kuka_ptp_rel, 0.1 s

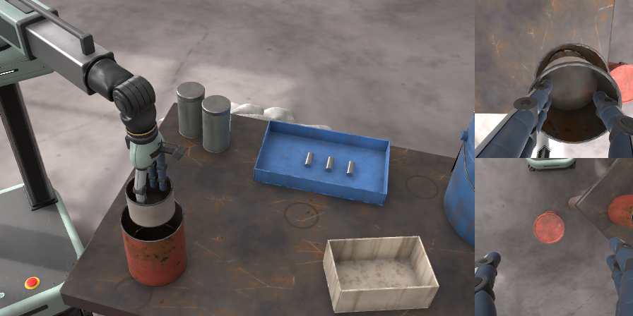R joints -16 108 235 0 -108 -74, 651 0 1153, 0 0 -100, 0 100 0, 126, tips 0 -75 146, 12 74 147, -12 74 147. L joints 17 91 182 -5 -90 113, 625 369 966, 0 9 -100, 64 -76 -7, 52, tips 0 59 150, 12 -10 156, -12 -11 156. Torso joints 690. Camera 1403 112 1813, -62 37 -69, 49 87 3

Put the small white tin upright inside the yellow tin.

L: PTP_REL {A1 -0.06, A2 -1.13, A3 0.3, A4 -0.01, A5 1.13, A6 0.15}
L: GRIP(82.2)
